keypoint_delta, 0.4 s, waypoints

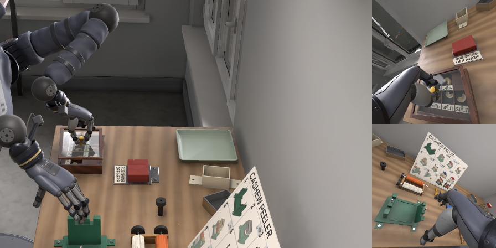R -233 906 1131, 0 100 0, 97 0 -23, 96, tips 15 -12 123, 21 106 124, 4 106 125, -13 107 122, -28 104 102. L -266 1052 1656, 0 100 0, -86 0 -51, 7, tips 15 -35 124, 24 -54 125, 5 -60 125, -10 -43 56, -22 -42 51. Base. Camera 1121, 3 51 86, 100 -6 0

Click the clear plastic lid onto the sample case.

R500500500 L500500500506499503494499496t500481493i499504499m500514493r500501500l501500500 B500500500
